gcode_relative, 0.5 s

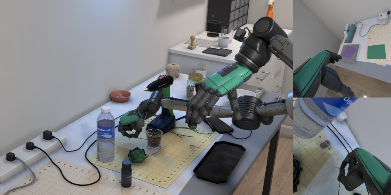R 524 -742 27, -13 -25 -96, 81 -58 4, 0, tips 18 41 107, 19 51 108, 7 45 63, -10 43 56, -22 42 51. L 493 -71 412, 0 0 -100, -100 0 0, 96, tips 15 12 123, 21 -106 124, 4 -106 125, -13 -107 122, -28 -104 102. Camera 896 776 831, -26 -89 -38, -96 26 3

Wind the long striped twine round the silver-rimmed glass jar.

T1 G91 G1 X-3.1 Y43.2 Z-19.3 A2.1 B0.5 C-1.0 S0.0
